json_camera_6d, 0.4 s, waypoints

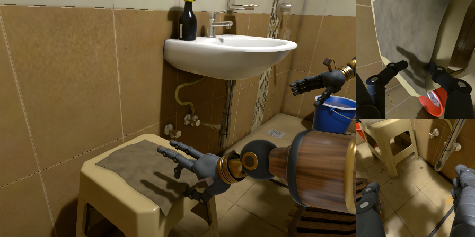R 504 -91 940, -85 51 15, -13 -47 87, 126, tips 0 -75 145, 23 74 147, 0 74 147, -23 74 147. L 13 165 611, -61 37 70, 48 88 -6, 32, tips 0 28 145, 23 -102 129, 0 -22 147, -23 -102 129. Camera 881, 3 -91 -41
{"right": {"position": [0.504, -0.091, 0.940], "rotation": [-0.517, -0.716, -0.470, -0.134, -0.474, 0.870], "gripper": 0.126, "thumb": [0.000, -0.075, 0.145], "index": [0.023, 0.074, 0.147], "middle": [0.000, 0.074, 0.147], "ring": [-0.023, 0.074, 0.147]}, "left": {"position": [0.013, 0.165, 0.611], "rotation": [0.636, -0.299, 0.711, 0.476, 0.878, -0.057], "gripper": 0.032, "thumb": [0.000, 0.028, 0.145], "index": [0.023, -0.102, 0.129], "middle": [0.000, -0.022, 0.147], "ring": [-0.023, -0.102, 0.129]}}

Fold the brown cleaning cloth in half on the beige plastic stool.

{"right": {"position": [0.504, -0.091, 0.940], "rotation": [-0.517, -0.716, -0.470, -0.134, -0.474, 0.870], "gripper": 0.126, "thumb": [0.000, -0.075, 0.145], "index": [0.023, 0.074, 0.147], "middle": [0.000, 0.074, 0.147], "ring": [-0.023, 0.074, 0.147]}, "left": {"position": [0.016, 0.169, 0.611], "rotation": [0.636, -0.299, 0.712, 0.477, 0.877, -0.057], "gripper": 0.015, "thumb": [0.000, 0.019, 0.145], "index": [0.023, -0.103, 0.129], "middle": [0.000, -0.012, 0.147], "ring": [-0.023, -0.103, 0.129]}}
